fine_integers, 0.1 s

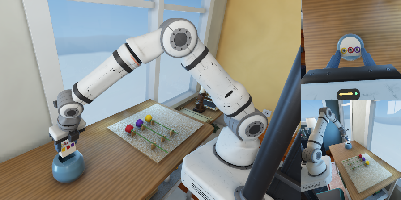R 451 536 158, 38 10 -92, 25 -97 0, 56. Camera -157 617 616, 71 -56 -43, -60 -80 4
45133,53602,15808,-30089,-3802,-6069,5585

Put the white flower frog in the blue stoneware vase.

45337,53828,15050,-30136,-3666,-6153,4166
